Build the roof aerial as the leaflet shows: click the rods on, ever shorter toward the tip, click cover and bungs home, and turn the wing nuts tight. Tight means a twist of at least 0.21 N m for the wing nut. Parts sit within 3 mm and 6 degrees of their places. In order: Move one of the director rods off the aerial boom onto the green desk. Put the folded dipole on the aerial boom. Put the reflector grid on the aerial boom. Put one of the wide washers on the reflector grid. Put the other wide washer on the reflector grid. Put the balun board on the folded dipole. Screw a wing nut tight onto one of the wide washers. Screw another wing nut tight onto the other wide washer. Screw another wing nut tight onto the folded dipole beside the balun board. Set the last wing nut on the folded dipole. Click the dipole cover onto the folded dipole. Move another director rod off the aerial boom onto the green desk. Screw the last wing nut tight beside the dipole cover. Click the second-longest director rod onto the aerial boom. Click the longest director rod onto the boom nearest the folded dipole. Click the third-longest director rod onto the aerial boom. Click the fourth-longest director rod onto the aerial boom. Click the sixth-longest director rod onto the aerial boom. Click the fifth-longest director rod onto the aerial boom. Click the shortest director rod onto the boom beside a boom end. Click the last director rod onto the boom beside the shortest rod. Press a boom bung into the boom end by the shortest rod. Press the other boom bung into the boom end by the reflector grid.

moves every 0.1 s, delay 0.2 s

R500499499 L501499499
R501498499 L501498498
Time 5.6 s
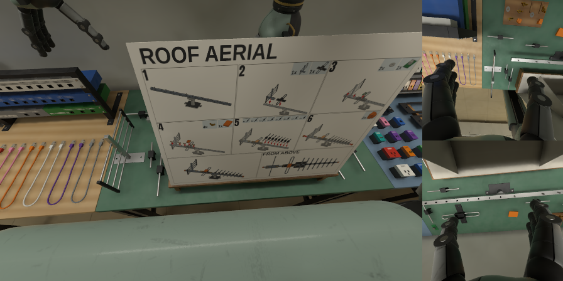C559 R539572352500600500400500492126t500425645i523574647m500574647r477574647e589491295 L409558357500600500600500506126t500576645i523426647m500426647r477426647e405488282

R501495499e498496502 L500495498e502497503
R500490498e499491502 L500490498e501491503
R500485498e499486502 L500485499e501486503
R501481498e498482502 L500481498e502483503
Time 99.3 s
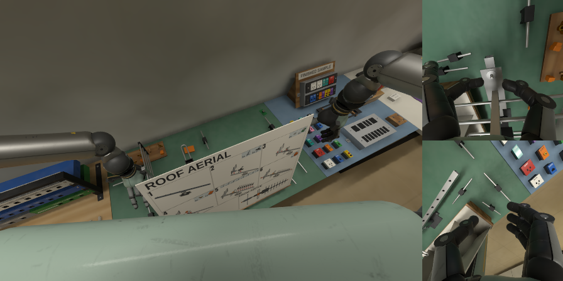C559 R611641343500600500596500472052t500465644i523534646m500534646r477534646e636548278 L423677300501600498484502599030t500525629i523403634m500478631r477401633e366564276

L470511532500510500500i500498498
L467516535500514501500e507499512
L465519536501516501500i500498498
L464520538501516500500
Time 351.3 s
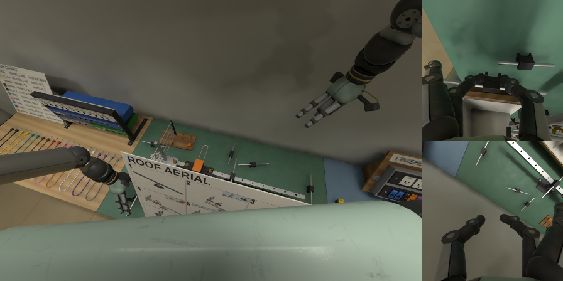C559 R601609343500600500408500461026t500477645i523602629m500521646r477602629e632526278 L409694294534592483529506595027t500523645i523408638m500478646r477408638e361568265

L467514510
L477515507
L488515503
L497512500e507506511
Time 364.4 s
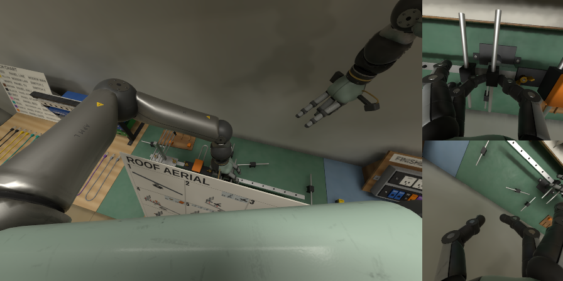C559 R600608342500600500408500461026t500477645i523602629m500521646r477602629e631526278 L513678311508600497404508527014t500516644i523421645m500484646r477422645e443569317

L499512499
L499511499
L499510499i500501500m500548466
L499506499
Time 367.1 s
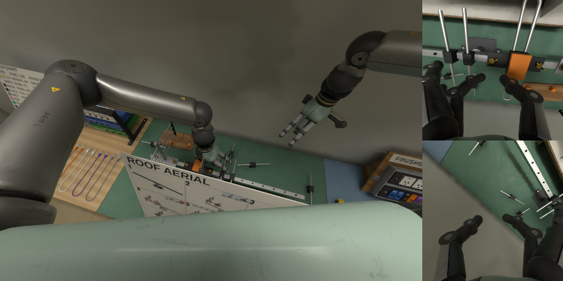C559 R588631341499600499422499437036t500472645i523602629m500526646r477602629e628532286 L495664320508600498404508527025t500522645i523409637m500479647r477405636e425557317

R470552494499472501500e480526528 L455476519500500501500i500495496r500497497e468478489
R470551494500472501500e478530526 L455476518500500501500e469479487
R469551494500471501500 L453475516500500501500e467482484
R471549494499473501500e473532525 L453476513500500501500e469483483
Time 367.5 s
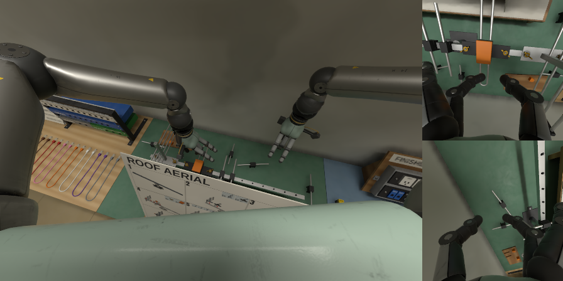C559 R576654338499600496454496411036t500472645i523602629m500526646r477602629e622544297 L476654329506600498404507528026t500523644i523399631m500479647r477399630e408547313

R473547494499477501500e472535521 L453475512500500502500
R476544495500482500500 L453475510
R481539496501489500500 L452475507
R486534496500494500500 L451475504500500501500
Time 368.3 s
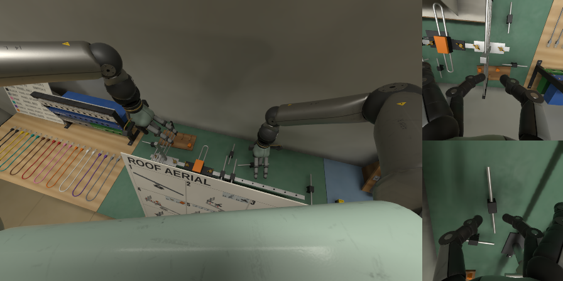C559 R558691335501600492504492400036t500472645i523602629m500526646r477602629e603568311 L436633339503600499404504528026t500523644i523398629m500479647r477398629e382533294

L452476495e483491475
L452476494e485491475
L452476493500500501500e488486475
L452476493e490488477
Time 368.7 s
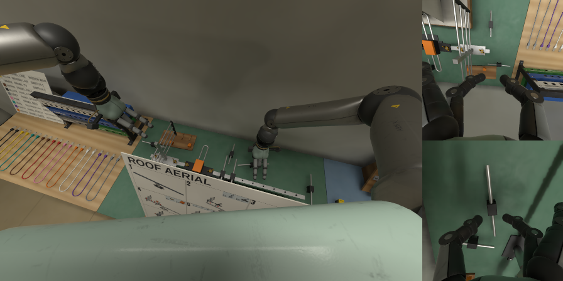C559 R558693335501600493504493400036t500472645i523602629m500526646r477602629e602570312 L415622338502600500404502527026t500523644i523398629m500479647r477398629e372529281

L454477493e491494480
L455481493500500502500
L461487495
L468495497
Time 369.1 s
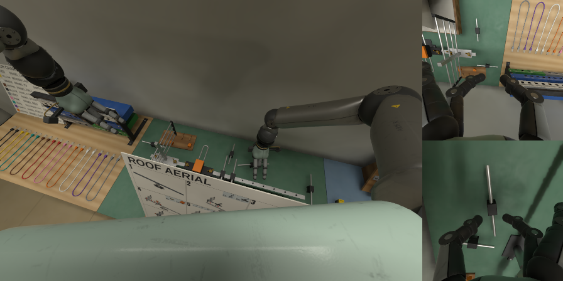C559 R558693335501600493504493400036t500472645i523602629m500526646r477602629e603570312 L394613336501600500404501527026t500523644i523398629m500479647r477398629e366526269

L475502499
L479505501
L483501502
L487496501
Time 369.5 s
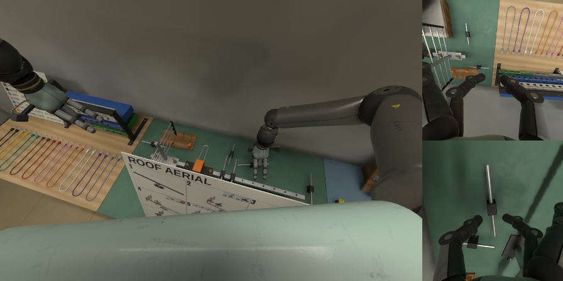C559 R558693335501600493504493400036t500472645i523602629m500526646r477602629e603570312 L379610335500600500404500528026t500523644i523398629m500479647r477398629e363527264

L493495500
hold
hold
hold
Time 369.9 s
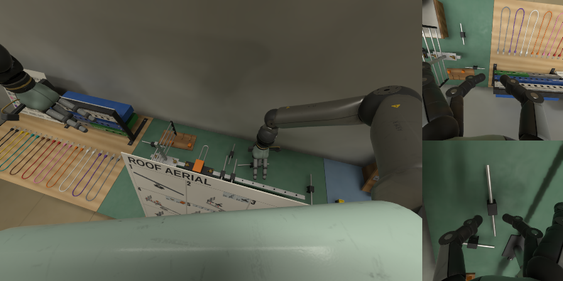C559 R558693335501600493504493400036t500472645i523602629m500526646r477602629e603570311 L373610336500600500404500527026t500523644i523398629m500479647r477398629e363527264

hold
hold
R501500500 L503499498
hold
L502499499
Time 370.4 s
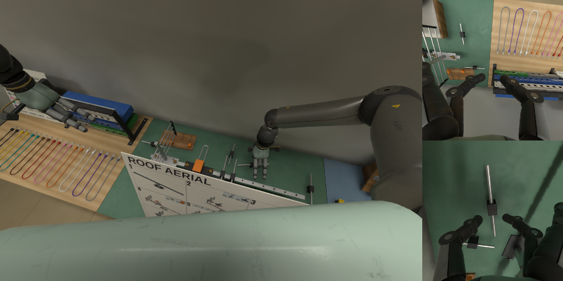C559 R558693335501600493504493400036t500472645i523602629m500526646r477602629e603570311 L373610336500600500404500527026t500523644i523398629m500479647r477398629e363527264

hold
hold
R501504498
R502510497501500501500t500502500m500499500
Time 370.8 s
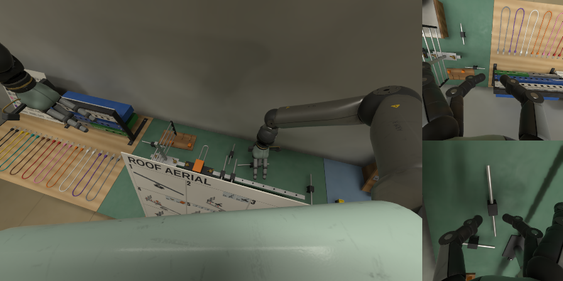C559 R558693336501600493504493400036t500472645i523602629m500526646r477602629e602570312 L373610336500600500404500527026t500523644i523398629m500479647r477398629e363527264

R502514497501499501500t500503499m500496499
R502515498t500511497i500499502m500485496r500496503
R501515498t500502500i500501500m500499500r500501500
R500512499500499501500t500504501m500499502r500501499
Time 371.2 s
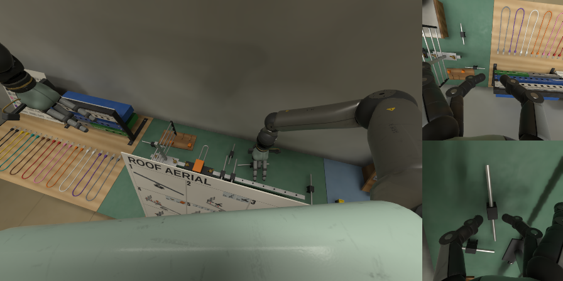C559 R559698335500600494505494400032t500474644i523602629m500524646r477602629e602572311 L373610336500600500404500527026t500523644i523398629m500479647r477398629e363527264

R500507499t500504502m500500503
Rt500503501
R501500499t500505500m500495500
Rt500503499m500495498
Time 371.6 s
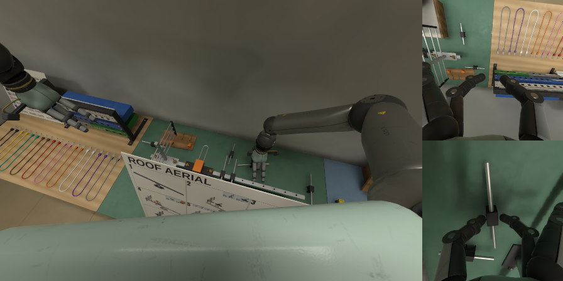C559 R559703335499600493506493400023t500479645i523603629m500520647r477602629e600576311 L373610336500600500404500527026t500523644i523398629m500479647r477398629e363527264

Rt500516494i500497502m500476489r500497503
Rt500528486i500495505m500459475r500494505
R501498499t500535479i500492507m500453465
R501493499t500534480i500493506m500454467r500494505
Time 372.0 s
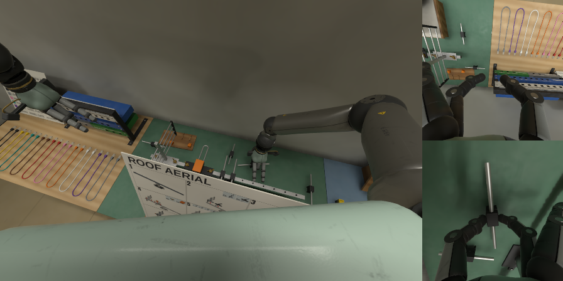C559 R559703335499600493506493400016t500482645i523601631m500516646r477602630e600576311 L373610336500600500404500527026t500523644i523398629m500479647r477398629e363527264

R500487499500499500500i500493505r500494505
R500479499500495500500t500532481i500494504r500493505e507490499
R500472498500490500500i500497502r500493505e509488498
R499467497500484500500
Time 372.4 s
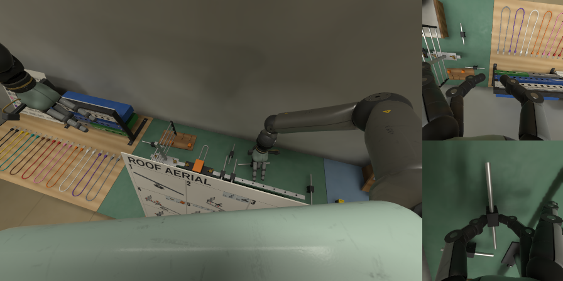C559 R558699335499600493507493400015t500483644i523591639m500516646r477595636e602574311 L373610336500600500404500527026t500523644i523398629m500479647r477398629e363527264

R497463495500478500500i500502499m500453466r500495503
R493461491500472499500
R486459486500467500500
R479464477500466500500t500533481r500497502
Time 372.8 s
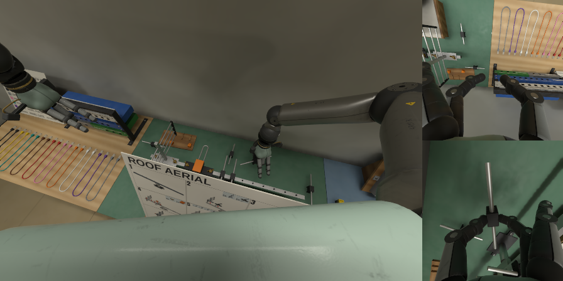C559 R557685333501600494534494406015t500483644i523587641m500516646r477588641e606566310 L373610336500600500404500527026t500523644i523398629m500479647r477398629e363527264

R474471469500465500500
R474481465500466499500e481488513
R476489464500469499500e479493513 Le503497504
R479495465499474500500r500501499e479500511
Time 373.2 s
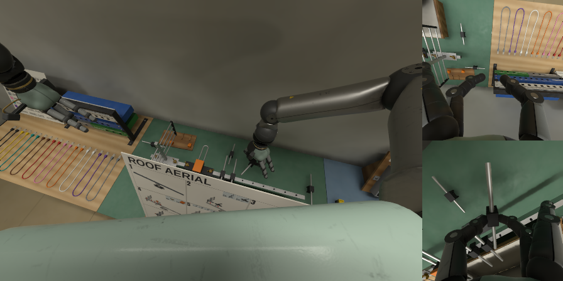C559 R548670323504600496576494435015t500483644i523589640m500516646r477584643e604557313 L373610336500600500404500527026t500523644i523398629m500479647r477398629e363527264

R483499469499479500500e481502510
R486503474500486500500 L502499498
R489505479500491500500r500498501
R494509487
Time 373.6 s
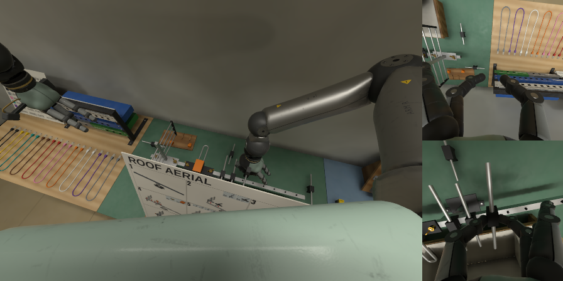C559 R539669310506600498594493467015t500483644i523589640m500516646r477585642e596556318 L373610336500600500404500527026t500523644i523398629m500479647r477398629e363526264

R498512494500498501500
R501508498
R502502499
hold
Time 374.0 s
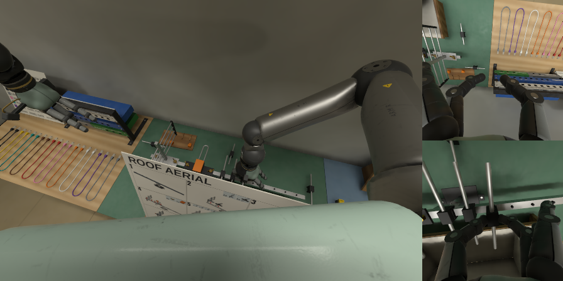C559 R537673305506600499596494472015t500483644i523589640m500516646r477583643e591559319 L373610336500600500404500527026t500523644i523398629m500479647r477398629e363527264

hold
R500502499
R500504499
R501505499
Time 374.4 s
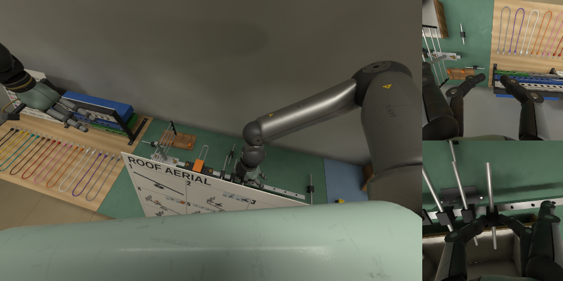C559 R537673305506600499596494472015t500483644i523589640m500516646r477583643e592560319 L373610336500600500404500528026t500523644i523398629m500479647r477398629e363527264

R501505499
R501505499
R501504499
R501504499
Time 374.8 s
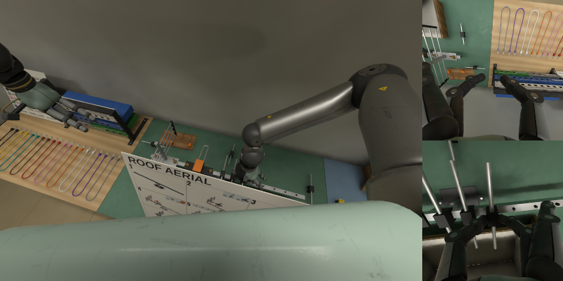C559 R536676305506600499596494472015t500483644i523589640m500516646r477583643e591561319 L373610336500600500404500527026t500523644i523398629m500479647r477398629e363527264

R501505498
R501507498
R501508498
R501509498500500500500
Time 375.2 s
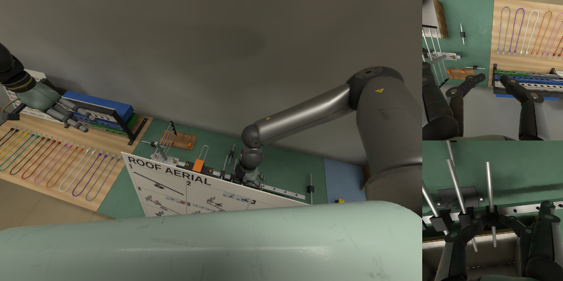C559 R537678305506600499596494472015t500483644i523589640m500516646r477583643e591563319 L373610336500600500404500527026t500523644i523398629m500479647r477398629e363527264

R501512498e500512498
R502511497500500500500e501513497
hold
R502505497
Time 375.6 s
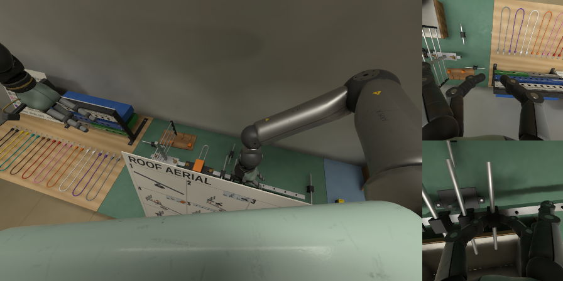C559 R536679306506600499596494472014t500485642i523589640m500517646r477583643e591565320 L373610336500600500404500527026t500523644i523398629m500479647r477398629e363527265

R502501497e502507497
R502498497
R502496497
R502496497
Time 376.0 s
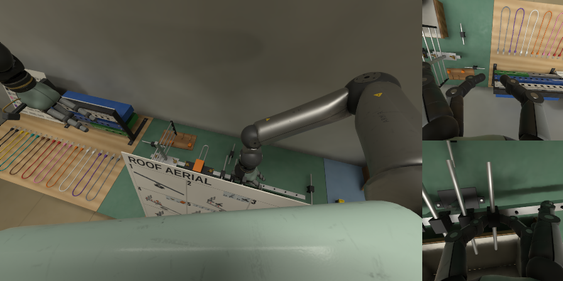C559 R537678306507600499596493472014t500485643i523589640m500517646r477583643e592566318 L374610336500600500404500527026t500523644i523398629m500479647r477398629e364526264

hold
hold
R501497497t500518492m500472486
R501498497t500500499m500499500
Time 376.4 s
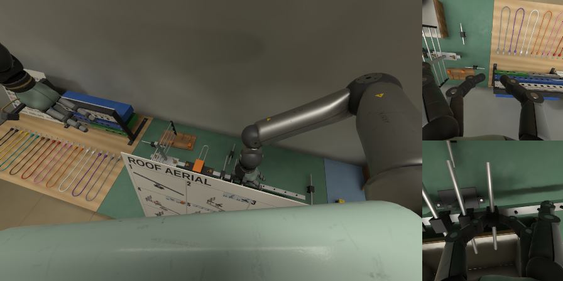C559 R537678305506600499596494472015t500484643i523589640m500516646r477583643e592566318 L373610336500600500404500527026t500523644i523398629m500479647r477398629e363527264

Rt500499500m500501500
hold
Rt500500499
R501498498m500500499
R501492499t500499500m500502500
R502486500t500499500m500502500
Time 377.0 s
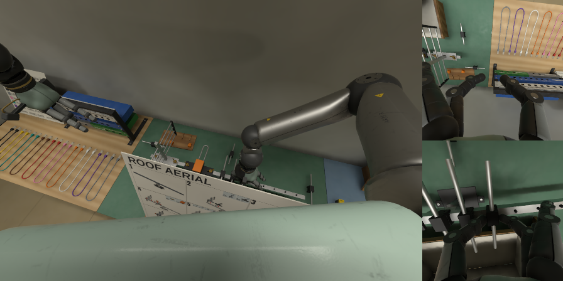C559 R537678305506600499596494473020t500481644i523589640m500518647r477583643e592566318 L373610336500600500404500527026t500523644i523398629m500479647r477398629e363527264

R507482500500501500500
R515482499500502500500t500499500i500506496r500508495
R525488499500508500500t500498501i500509493m500501500r500512492
R534494499501515500500t500496501m500502500r500513492
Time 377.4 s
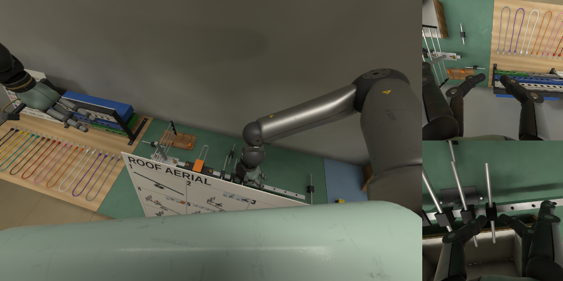C559 R538673305506600499596494472022t500480644i523589640m500520646r477583643e594563318 L373610336500600500404500527026t500523644i523398629m500479647r477398629e363527264

R538499498502524499500t500493501i500505496m500506500r500512491
R538502498502531499500i500504497r500509493
R535504499502536498500i500504497r500506495
R533504499501538498500i500509492r500504496e525499478
